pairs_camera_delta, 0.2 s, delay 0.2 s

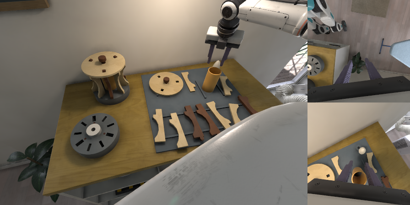R 300 -199 680, 16 42 89, 90 30 -31, 48. L -551 184 204, 0 64 77, -85 41 -34, 49. Base. Head -32 50. Camera 534, 0 -64 -77

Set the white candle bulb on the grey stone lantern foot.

R: position x=+33 y=-18 z=+38 rotation rx=+3.3 ry=+3.5 rz=+5.6 | L: position x=+0 y=+0 z=+0 rotation rx=+0.0 ry=+0.0 rz=+0.0 | base forward=+0 left=+0 turn_left=+0.0
